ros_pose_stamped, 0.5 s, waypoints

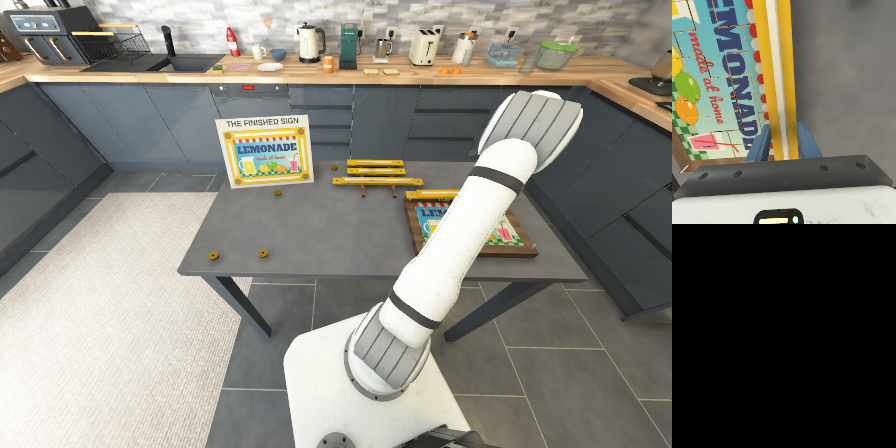R 398 -534 70, -1 -2 -100, 95 -32 -1, 35. Base. Head -18 50. Camera -3 126 595, 61 -20 -77, -31 -95 0
pose: {position: {x: 0.3976, y: -0.5337, z: 0.0699}, orientation: {x: 0.813, y: 0.582, z: -0.013, w: 0.006}}
gripper: {position: 0.0353}
base: {forward: 0.0000, left: 0.0000, turn_left: 0.000}
head: {pan: -0.311, tilt: 0.874}

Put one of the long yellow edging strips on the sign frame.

pose: {position: {x: 0.3976, y: -0.5337, z: 0.0619}, orientation: {x: 0.813, y: 0.582, z: -0.012, w: 0.006}}
gripper: {position: 0.0005}
